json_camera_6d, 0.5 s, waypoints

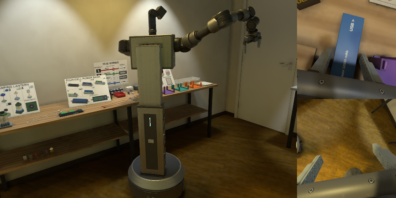R 810 -393 1605, 27 75 61, 93 -38 5, 110. L 61 -90 2430, -21 74 64, 85 -18 49, 60. Base. Camera 623, -4 -96 -28
{"right": {"position": [0.810, -0.393, 1.605], "rotation": [-0.268, -0.546, 0.793, 0.925, -0.375, 0.054], "gripper": 0.110}, "left": {"position": [0.061, -0.090, 2.430], "rotation": [-0.478, -0.652, 0.589, 0.852, -0.183, 0.490], "gripper": 0.060}, "base": [0.000, 0.000, 0.000]}

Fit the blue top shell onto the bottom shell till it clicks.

{"right": {"position": [0.810, -0.393, 1.605], "rotation": [-0.268, -0.547, 0.793, 0.925, -0.375, 0.054], "gripper": 0.110}, "left": {"position": [0.061, -0.090, 2.431], "rotation": [-0.479, -0.656, 0.584, 0.852, -0.187, 0.489], "gripper": 0.039}, "base": [0.000, 0.000, 0.000]}
